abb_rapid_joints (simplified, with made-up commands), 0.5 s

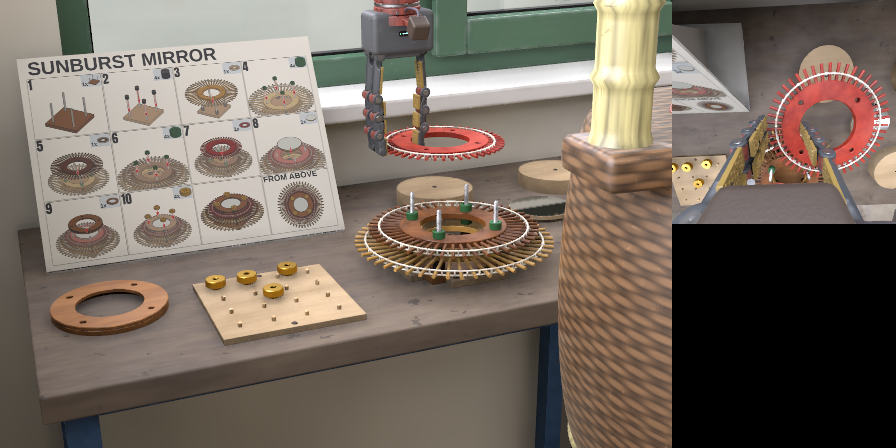R joints -15 28 36 80 -1 35 11, 617 161 136, 1 0 -100, 9 -100 0, 49. Torso joints 320. Camera -647 569 474, 92 -23 -33, -25 -97 -3
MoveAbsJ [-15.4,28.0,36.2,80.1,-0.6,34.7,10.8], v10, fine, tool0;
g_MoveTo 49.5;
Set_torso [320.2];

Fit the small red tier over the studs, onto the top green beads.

MoveAbsJ [-22.7,16.3,42.4,94.7,-0.5,26.2,18.0], v300, fine, tool0;
g_MoveTo 38.6;
